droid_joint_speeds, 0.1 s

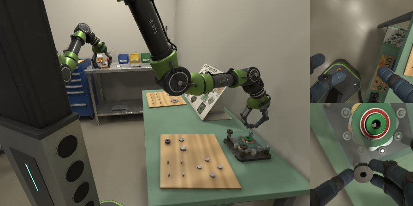R joints 45 16 75 -22 -59 -143, 439 -628 99, -1 3 -100, -24 97 3, 20, tips 0 -18 145, 12 19 147, -12 19 146. L joints 17 5 124 37 -97 127, 513 279 307, 18 3 -98, 66 -75 10, 57, tips 0 31 145, 12 -57 147, -12 -29 147. Torso joints 825. Base. Camera -345 -508 515, 82 40 -41, 42 -91 -3

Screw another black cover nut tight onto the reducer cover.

[-0.03, 0.02, -0.05, -0.07, 0.02, 0.02, 0.96, 0.000, 0.000, 0.000, 0.000, 0.000, 0.000, 0.000, 0.000, 0.000, 0.00, 0.00, 0.00, 0.00, 0.00, 0.00, 0.55, 0.000, 0.000, 0.000, 0.000, 0.000, 0.000, 0.000, 0.000, 0.000, 0.000, 0.000, 0.000, 0.00]
